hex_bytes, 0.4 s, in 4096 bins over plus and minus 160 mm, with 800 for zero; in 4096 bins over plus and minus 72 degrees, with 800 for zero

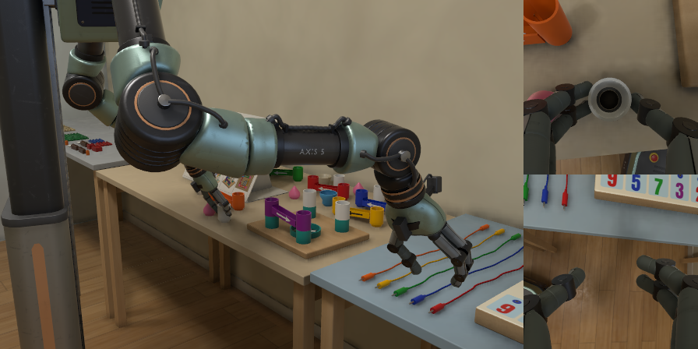R 272 368 775, 42 88 20, 69 -18 -70, 55, tips 0 -37 145, 12 35 147, -12 36 146. L -120 526 1539, 43 87 26, 51 0 -86, 36, tips 0 27 146, 12 -26 147, -12 -26 147. Base. Camera 566, 0 26 96, 100 1 0

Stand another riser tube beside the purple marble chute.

8008008008008008009008008008008008008008008008008008027FB800800800DAB80078C7D78008487E980084A7E9800800800
